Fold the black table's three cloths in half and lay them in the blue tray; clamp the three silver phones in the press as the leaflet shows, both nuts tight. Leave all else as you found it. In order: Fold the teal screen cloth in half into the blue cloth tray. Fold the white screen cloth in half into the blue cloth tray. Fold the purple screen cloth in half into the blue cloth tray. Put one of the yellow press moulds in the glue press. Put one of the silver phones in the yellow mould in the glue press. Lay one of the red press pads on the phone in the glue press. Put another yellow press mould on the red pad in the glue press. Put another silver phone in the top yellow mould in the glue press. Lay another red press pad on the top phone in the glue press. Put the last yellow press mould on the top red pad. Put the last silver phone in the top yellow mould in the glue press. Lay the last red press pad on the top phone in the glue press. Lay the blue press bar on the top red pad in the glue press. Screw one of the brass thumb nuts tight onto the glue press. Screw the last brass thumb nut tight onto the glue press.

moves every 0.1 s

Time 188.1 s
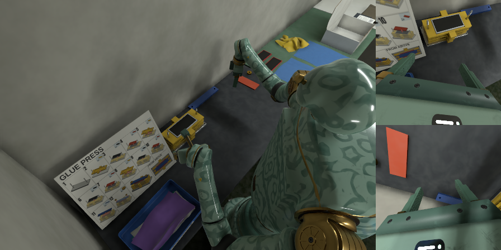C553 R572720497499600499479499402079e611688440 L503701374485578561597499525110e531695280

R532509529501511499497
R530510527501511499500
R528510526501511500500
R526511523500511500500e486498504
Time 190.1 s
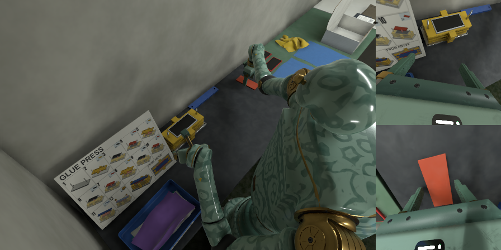C553 R597743519500600500435500424076e596682447 L503702374485578561597499525110e531695280

R500509500500501500500
R500505500
hold
hold
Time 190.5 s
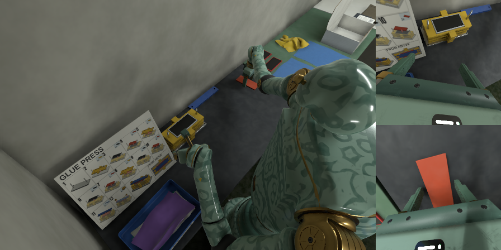C553 R597745519500600500434500425076e596682447 L503702374485578561597499525110e531695280

R500500500500500500465
hold
hold
hold
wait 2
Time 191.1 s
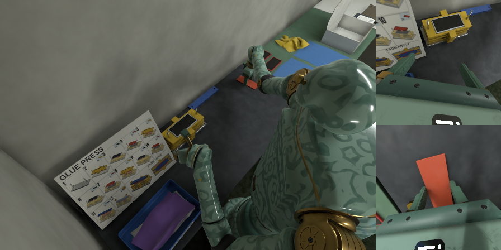C553 R597745519500600500434500425055e596681448 L503702374485578561597499525110e531695280

R499488498500495500500
R496478495500490500500
R492475491500489500500e507510491
R487476487500489500500e509510490
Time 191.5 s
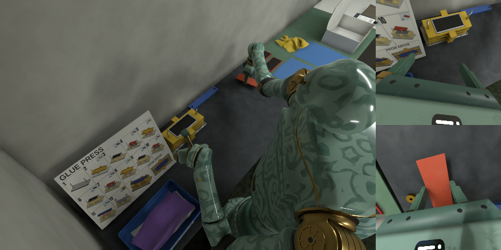C553 R595738517500600500443500418055e597685445 L503702374485578561597499525110e531695280

R483478484500489500500e508510490
R480480481499489500500e508510490
R476482477499489501500e510509491
R473483474499489501500
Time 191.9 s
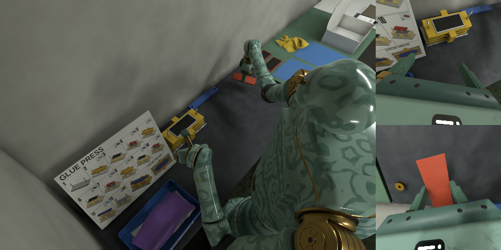C553 R586729509500600501457501410055e601689440 L503702374485578561597499525110e531695280

R471484472499489500500
R468485470499489500500
R466486468499488501500
R465487466499488501500
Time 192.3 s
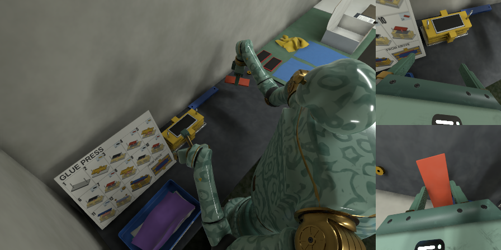C553 R572722497500600501474501404055e605692437 L503702374485578561597499525110e531695280

R465489465499489501500
R464490465499489500500e503497503
R463490464499489500500e500496506
R462491464499489501500e495496507
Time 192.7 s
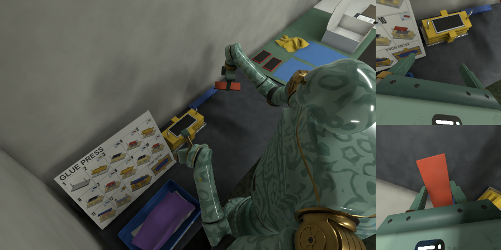C553 R556718481501600501490501400055e606691437 L503702374485578561597500525110e531695280

R462492464499489501500e491495507
R463492464499489501500e487494507
R463493464500489501500e483495505
R463495464500489501500e479496503
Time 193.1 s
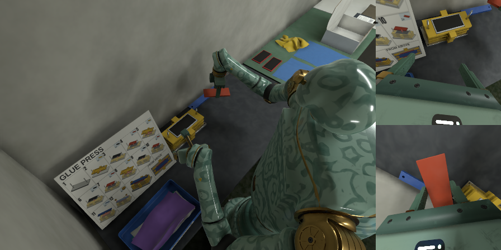C553 R539715466500600501507501400055e600689440 L503702374485578561597500525110e531695280

R464495465499489501500
R466496466499489500500
R467497468500489500500
R468497469500489501500
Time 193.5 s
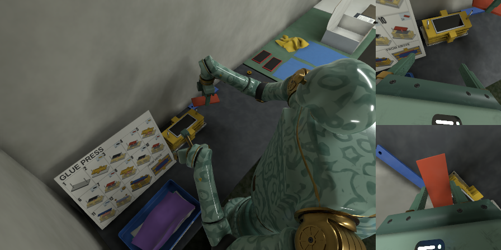C553 R524714451501600500523500403055e589687440 L503702374485578561597500525110e531695280

R470498470499489501500
R472499472500489501500
R474500474500488501500
R476501476500489501500
